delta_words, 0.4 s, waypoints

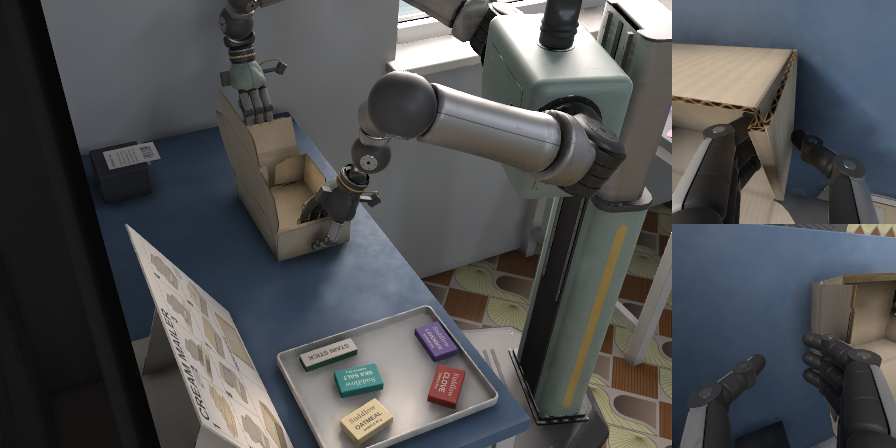R -176 907 1502, 14 95 -29, 41 -32 -85, 40, tips 0 -30 145, 23 28 147, 0 28 147, -23 28 146. L -30 985 1192, -46 89 2, 33 18 -93, 14, tips 0 17 145, 23 -14 146, 0 -15 147, -23 -14 147. Base. Camera 1820, 1 62 78, 100 -1 0

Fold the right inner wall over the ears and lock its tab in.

R right 20 down 1 near 40 tipnear 10 tipright 5 open 10t500495500i500505500m500503500r500508500 L right 0 close 1t500500500i500500500m500500499r500500500 B500500500
